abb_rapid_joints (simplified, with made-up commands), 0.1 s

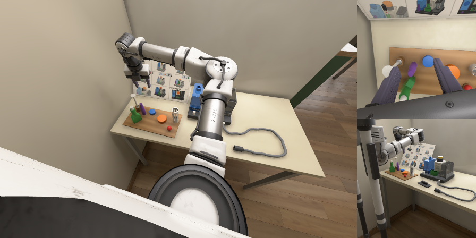R joints 7 104 -88 90 -88 87 68, 709 364 969, 21 7 -97, 27 -96 -1, 56. Torso joints 596. Base. Camera 241 21 1379, 58 17 -80, 28 -96 0
MoveAbsJ [6.6,103.9,-87.6,90.1,-87.8,87.0,68.5], v10, fine, tool0;
g_MoveTo 55.7;
Set_torso [595.7];
Set_base [0.0,0.0,0.0];

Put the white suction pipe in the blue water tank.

MoveAbsJ [-1.0,103.0,-88.8,84.4,-87.0,87.7,67.3], v400, fine, tool0;
